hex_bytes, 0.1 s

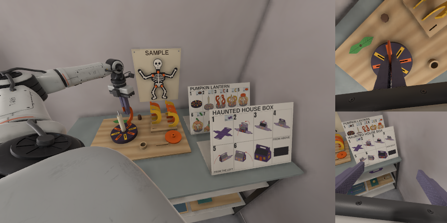R 416 23 -185, 20 57 80, 94 12 -32, 128. L -239 390 537, 1 100 0, 91 -1 -41, 4. Base. Head 47 36. Camera 536, 0 58 81, 100 0 0

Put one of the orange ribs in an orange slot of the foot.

8008008008008008000007F87E881F80E8017D6FFF800800800800800
